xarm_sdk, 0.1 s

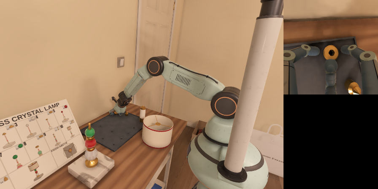R 720 -142 12, 52 -31 -80, -59 -81 -7, 44, tips 0 -35 139, 30 17 147, 18 -10 95. Base. Camera 13 726 612, 46 -81 -35, -86 -51 7
arm.set_servo_cartesian([720.2, -141.8, 11.9, -175.1, -36.7, -38.9])
arm.set_gripper_position(265)
arm.move_thumb(0.0, -35.3, 138.9)
arm.move_index(29.6, 17.2, 147.2)
arm.move_middle(18.1, -10.3, 95.3)
base.move(0.0, 0.0, 0.0)

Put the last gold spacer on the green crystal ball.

arm.set_servo_cartesian([720.2, -141.8, 10.9, -175.3, -36.6, -38.7])
arm.set_gripper_position(270)
arm.move_thumb(0.0, -47.3, 140.9)
arm.move_index(21.6, 12.2, 147.2)
arm.move_middle(18.2, -10.4, 95.0)
base.move(-0.1, 0.1, 0.0)
